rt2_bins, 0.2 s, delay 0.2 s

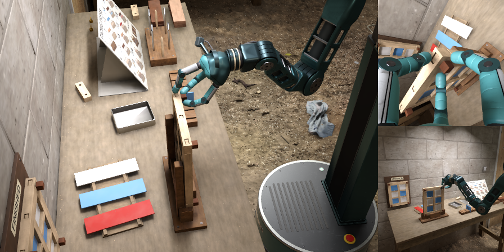R 601 203 1118, 77 8 -64, -63 -7 -77, 35, tips 0 -26 152, 23 13 153, -22 13 152. Base. Camera 662 1165 1926, -6 -72 -70, -100 9 -2

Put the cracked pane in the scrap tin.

0 116 123 135 133 133 115 222 128 128 129 130 128 129 127 129 129 128 128 128
